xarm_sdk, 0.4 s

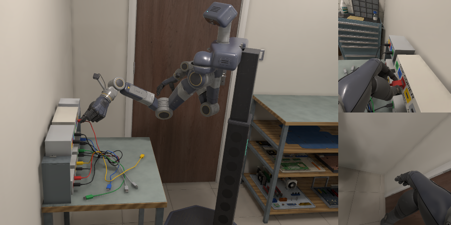R 388 -281 134, 0 0 -100, 100 0 0, 96, tips 15 -12 123, 21 106 124, 4 106 125, -13 107 122, -28 104 102. L 542 496 219, 62 38 -68, 52 -85 0, 2, tips 13 -36 124, 15 -61 126, 7 -45 63, -10 -43 56, -22 -41 51. Base. Camera -224 1760 834, 26 -90 -36, -95 -30 8
right.set_servo_cartesian([387.8, -280.8, 133.9, 179.8, -0.2, 90.0])
right.set_gripper_position(850)
right.move_thumb(14.9, -12.0, 123.1)
right.move_index(21.1, 105.7, 124.2)
right.move_middle(4.0, 106.3, 125.3)
right.move_ring(-12.5, 106.7, 121.6)
right.move_little(-28.2, 104.4, 102.2)
left.set_servo_cartesian([542.3, 495.7, 219.0, -179.9, -47.1, 31.4])
left.set_gripper_position(16)
left.move_thumb(13.3, -36.3, 123.9)
left.move_index(15.3, -61.1, 126.1)
left.move_middle(6.8, -45.1, 62.9)
left.move_ring(-10.1, -43.0, 55.9)
left.move_little(-21.7, -41.3, 51.3)
base.move(0.0, 0.0, 0.0)

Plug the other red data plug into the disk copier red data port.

right.set_servo_cartesian([389.6, -279.8, 133.4, 179.9, -0.2, 90.0])
left.set_servo_cartesian([552.0, 497.3, 216.9, -180.0, -47.3, 30.9])
left.set_gripper_position(0)
left.move_thumb(20.0, -73.6, 103.8)
left.move_index(24.0, -21.0, 103.5)
left.move_middle(6.8, -45.2, 62.9)
left.move_ring(-10.6, -42.3, 56.2)
left.move_little(-21.3, -41.3, 51.4)
